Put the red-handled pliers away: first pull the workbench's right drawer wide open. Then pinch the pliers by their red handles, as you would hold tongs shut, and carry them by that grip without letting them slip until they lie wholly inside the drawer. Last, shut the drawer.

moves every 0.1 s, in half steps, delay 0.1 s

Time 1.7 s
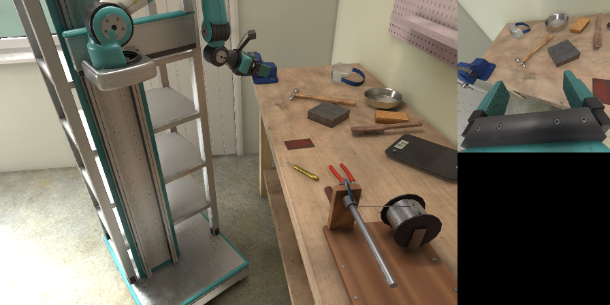C534 R524598541578541547547511412094e484499517

hold
R500502500
R500512500e500512500
R500524500e500524500
R500536500e500536500
R500544500e503544501
R500552500e505552503
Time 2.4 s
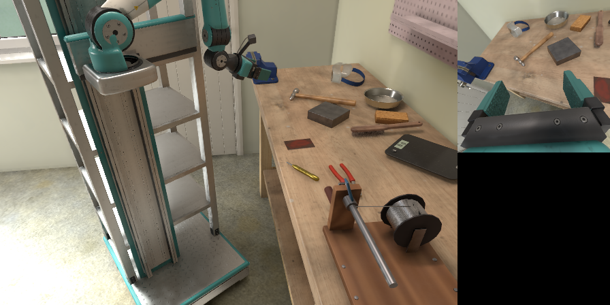C534 R524603541578541547547511412094e484504517

R500550500e503550501
R500546500e500546500
R500544500e498544501
R500544500e500544500
R500538500e500538500
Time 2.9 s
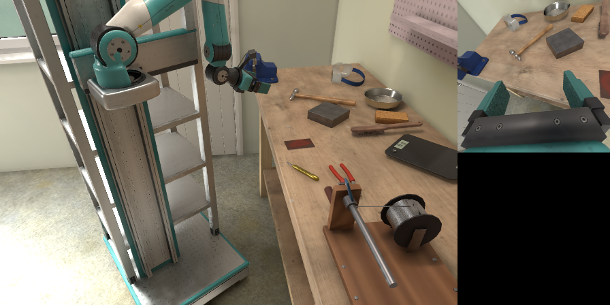C534 R524615541578541547547511412094e485517517

R500538500e500538500
R500540500e500542500
R500540500e499540498
R500544500e500544500
R500542500e500542500
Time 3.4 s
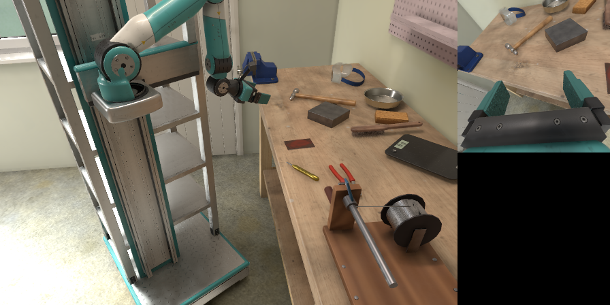C534 R524626541578541547547511412094e485527517

R500542500e500542500
R500538500e497538499
R500544500e498544501
R500546500e500546500
R500542500e500542500
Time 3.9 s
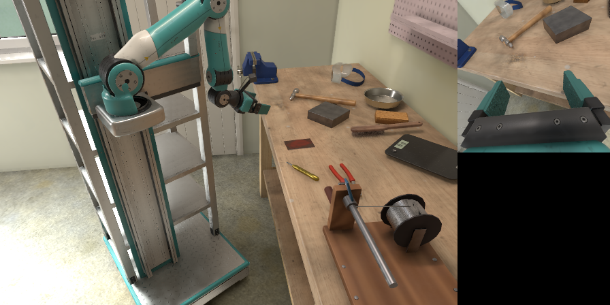C534 R524637541578541547547511412094e485538517

R500530500e495530497
R500520500e495520497
hold
hold
hold
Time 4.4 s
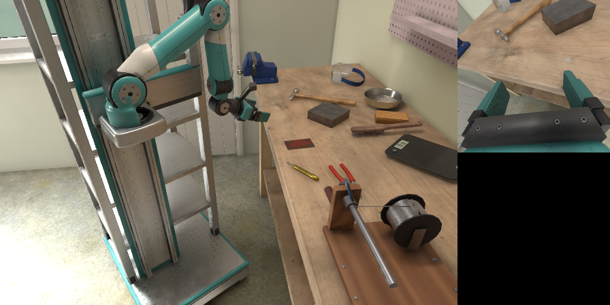C534 R525644541578541547547511412094e484545517

hold
hold
R499504496503502503462
R499506492507506508500
R502510487514510517500
R502512485519514521500
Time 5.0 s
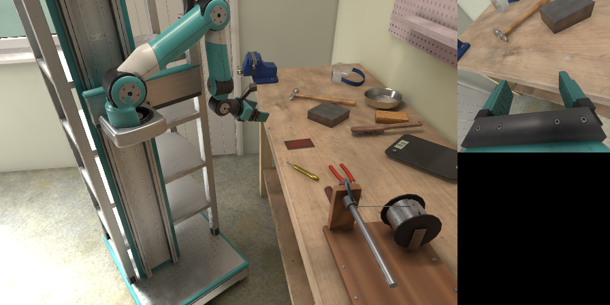C534 R524644540578542546545514412070e485545516

R498512473526520530500
R488506470532524534500
R485500459538528540500
R479496454545532542500
R479498448547534544500
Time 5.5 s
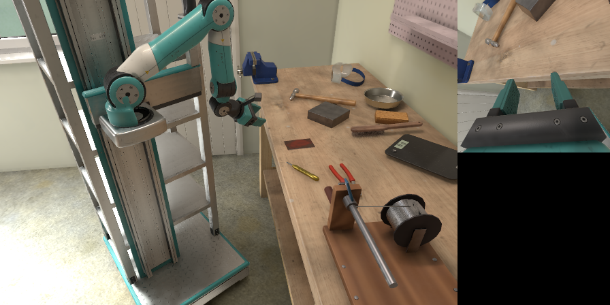C534 R523646533574551544520545413056e488543506

R482502451549532543500
R488506447551534543500
R491510444553534542500
R489516447551534541500
R491520440554534539500
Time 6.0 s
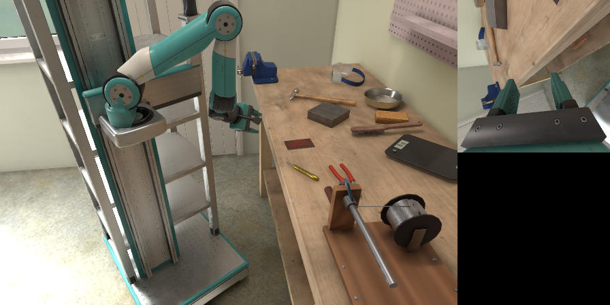C534 R519647520566558547473577442056e495546483

R490522442554534538500
R491524438556534537500
R488524441555532535500
R490528434557534534500
R491530438556534533500
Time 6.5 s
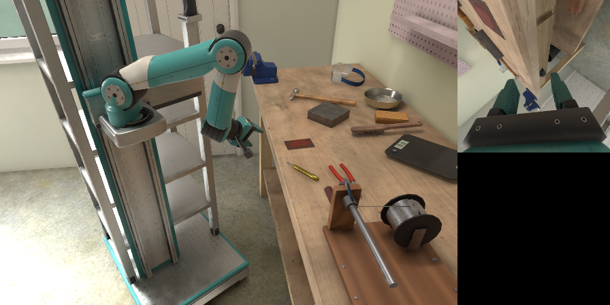C534 R516652504562555555436577495056e499560455

R492532435556536533500
R495532437556536531500
R498534434558536532500
R500536435558534530500
R504536432558534530500
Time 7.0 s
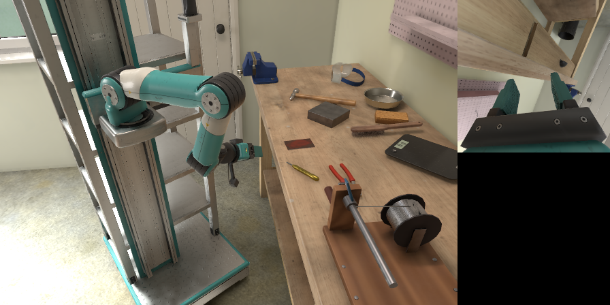C534 R514660488566544561425544550056e491578429

R504536434556534531500
R507538431558536530500
R510538432558536530500
R510538432558536530500
R512536431557536528500
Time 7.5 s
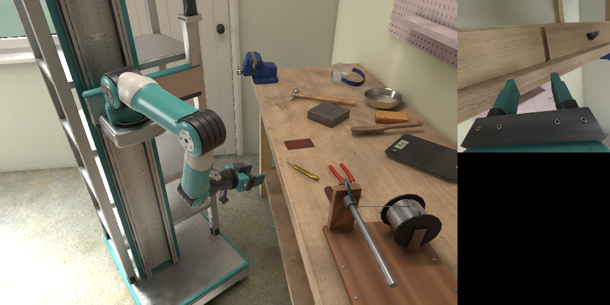C534 R516670470575531558442490581056e479594414

R512536431559536528500
R514536431559536528500
R514534433559534528500
R518534429559536528500
R518532431561536527500
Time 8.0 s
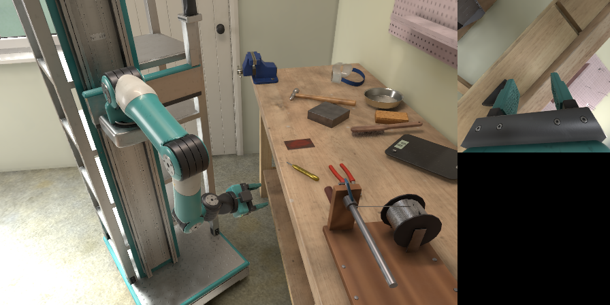C534 R519679452585523547476437574056e469606408

R521528435560536525500
R524524438559534521500
R526518443554532519500
R525510452549530516500
R523506461542526512500
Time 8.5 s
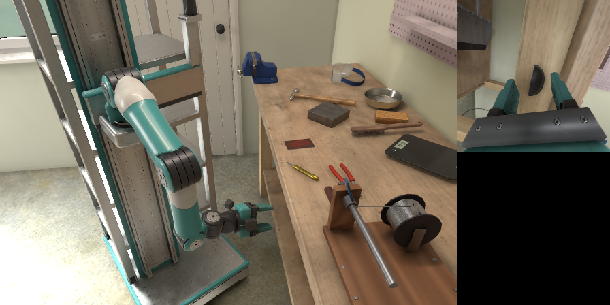C534 R525686435592521532509406534056e464613407

R520502471532520507500
R515500481522514504500
R508500487516508503500
R505500494
R501500497503502501500
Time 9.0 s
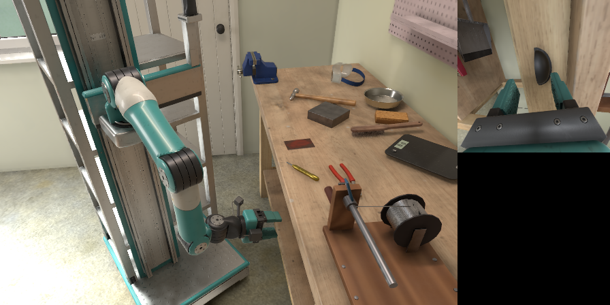C534 R529687428595520522519402505056e465614408

hold
R500500500
R504498499
R515498500499500498500
R530500501
